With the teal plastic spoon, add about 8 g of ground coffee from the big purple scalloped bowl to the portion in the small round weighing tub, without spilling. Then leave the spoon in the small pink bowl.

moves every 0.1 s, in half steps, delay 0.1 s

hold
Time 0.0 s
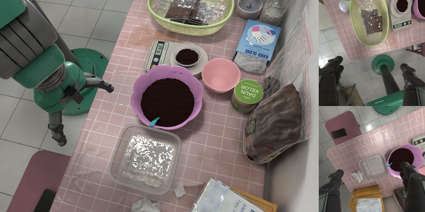C566 R448612297500600500554500584126t500425646i512574647m488574647e403525338 L475596449500600500446500416126t500575645i512426647m488426647e419514476

hold
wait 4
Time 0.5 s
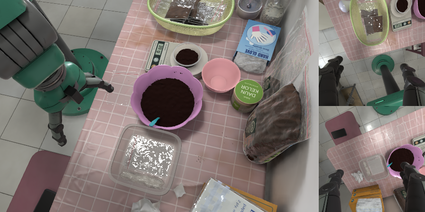C566 R448612297500600500554500584126t500425646i512574647m488574647e403525338 L475595449500600500446500416126t500575645i512426647m488426647e419514476

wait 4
R502506504497504500500t500506500i500494500m500494500
R503514508494510498500t500512500i500489500m500489500
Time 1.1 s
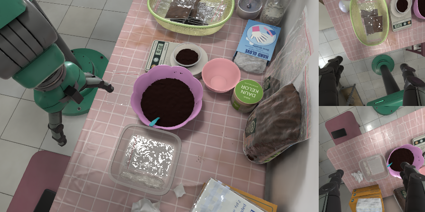C566 R448613297500600499555501583126t500426646i512572647m488572647e403525338 L475595449500600500446500416126t500575645i512426647m488426647e419514476

R506522511490518496500t500511500i500489500m500489500
R505530515486524495500t500510499i500490499m500490499
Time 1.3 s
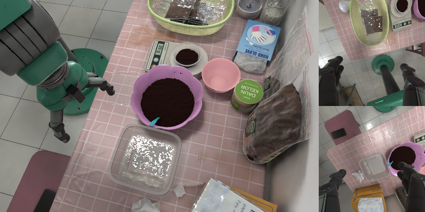C566 R449615298501600496560503580111t500435646i512564647m488564647e403525341 L475595449500600500446500416126t500575645i512426647m488426647e419514476

R509534516483528495500t500507500i500489500m500489500
R510538519483530495500t500506500i500489500m500489500
